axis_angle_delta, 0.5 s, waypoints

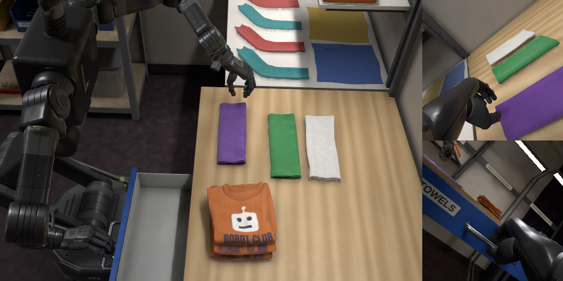R 172 -408 721, 73 -3 -68, 68 4 73, 0, tips 16 39 123, 21 51 125, 3 50 124, -12 53 122, -28 52 109. L 559 101 894, -3 -5 -100, -100 1 3, 25, tips 15 -27 124, 21 -67 125, 4 -67 125, -13 -67 122, -28 -69 109. Base. Camera 514 -1153 2009, -3 68 -74, 100 4 0

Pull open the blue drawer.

right position: -1.5 0.1 0.3; rotation: 0.99 0.01 -0.10 0.6; thumb: 0.6 3.9 -2.3; index: -0.2 -2.2 -1.2; middle: 0.1 -0.9 -0.5; ring: 0.1 -0.6 -0.3; little: 0.1 -0.2 -0.1
left position: 0.0 0.0 0.0; rotation: -0.97 -0.06 -0.22 0.1; thumb: 0.0 0.0 0.0; index: 0.0 0.0 0.0; middle: 0.0 0.0 0.0; ring: 0.0 0.1 0.0; little: 0.0 0.0 0.0
base: 0.0 0.0 0.0
